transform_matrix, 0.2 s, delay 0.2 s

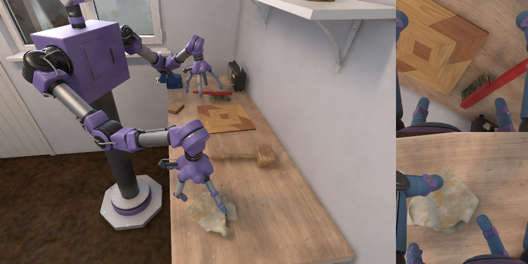R 722 -321 87, 1 1 -100, 36 93 1, 85, tips 0 -52 179, 144 0 160, 0 52 179, -140 0 163. L 504 364 148, 22 -8 -97, -96 -21 -20, 195, tips 0 110 179, 110 0 179, 0 -110 179, -110 0 179. Camera 906 -767 754, -28 73 -63, 93 37 1
right matrix: -0.932 0.361 0.012 0.722 0.361 0.932 0.006 -0.321 -0.010 0.010 -1.000 0.087; gripper: 0.085; thumb: 0.000 -0.052 0.179; index: 0.144 0.000 0.160; middle: 0.000 0.052 0.179; ring: -0.140 0.000 0.163
left matrix: 0.187 -0.957 0.223 0.504 -0.974 -0.210 -0.084 0.364 0.128 -0.201 -0.971 0.148; gripper: 0.195; thumb: 0.000 0.110 0.179; index: 0.110 0.000 0.179; middle: 0.000 -0.110 0.179; ring: -0.110 0.000 0.179

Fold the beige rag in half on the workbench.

right matrix: -0.932 0.363 0.007 0.722 0.363 0.932 0.005 -0.321 -0.005 0.007 -1.000 0.079; index: 0.147 0.000 0.157; middle: 0.000 0.053 0.179; ring: -0.146 0.000 0.157
left matrix: 0.187 -0.957 0.223 0.504 -0.974 -0.210 -0.085 0.364 0.128 -0.201 -0.971 0.148
